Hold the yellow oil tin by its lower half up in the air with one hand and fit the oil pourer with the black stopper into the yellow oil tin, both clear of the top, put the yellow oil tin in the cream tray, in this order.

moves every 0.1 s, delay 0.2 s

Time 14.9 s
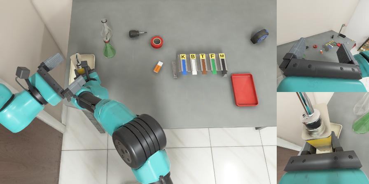C569 R432736374455538581587498549041 L449650333571498571571501429094

hold
R500500500
hold
R500503498
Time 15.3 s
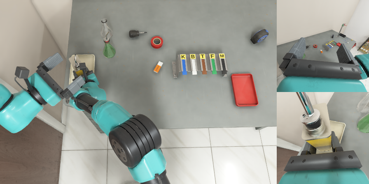C569 R431738374455538581587498549041 L449650333571498570571501429094

R500508495500500501500
R500512494
R500512496
R500511497
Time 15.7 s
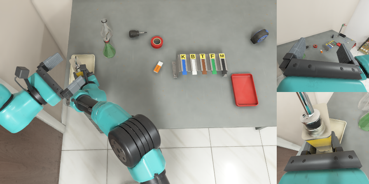C569 R431741372455538581587499549041 L449650333571498570570501429094

R501510499
R501507500
R500504500
hold
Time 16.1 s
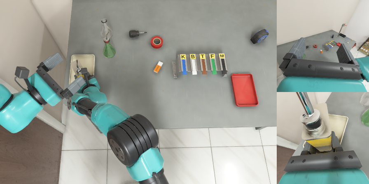C569 R431744372454537581587500549041 L449650333571498570570501429094

hold
R500503500499500499526
R500501500
hold
R500499499
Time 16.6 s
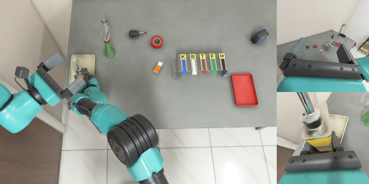C569 R431745372455537581587499549053 L449650333571498570570501429094

R503498494
R507496488
R510493483
R511490480499500499511
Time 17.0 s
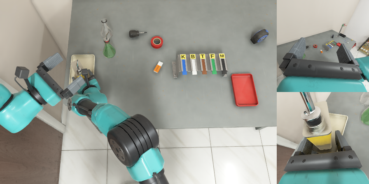C569 R432744369455538581587499549067 L449650333571498570570501429094

R511483479496500498500
R511478480494500497522
R510474483492500496500
R508473485491500495509
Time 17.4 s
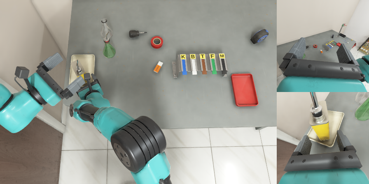C569 R437737360456543579587499549085 L449650333571498570570501429094

R505479489493499497500
R503486493495499498500
R502494497
R500497499
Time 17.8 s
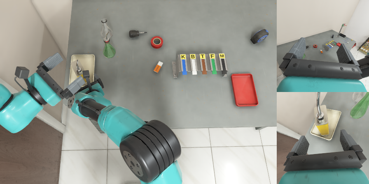C569 R440728355458553574587500549094 L449650333571498570570501429094

hold
hold
hold
hold
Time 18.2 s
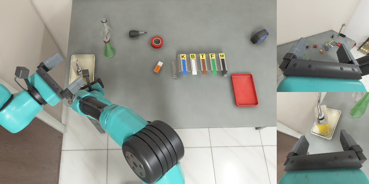C569 R440727355458553574587500549094 L449650333571498570570501429094

hold
hold
hold
hold
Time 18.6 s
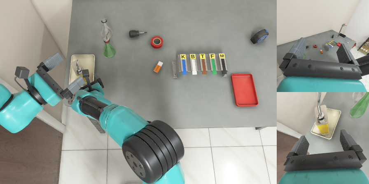C569 R440727355458553574587500549094 L449650333571498570570501429094

hold
hold
hold
hold
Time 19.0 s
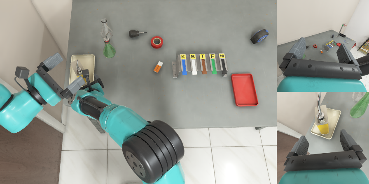C569 R440727355458553574587500549094 L449650333571498570570501429094

done
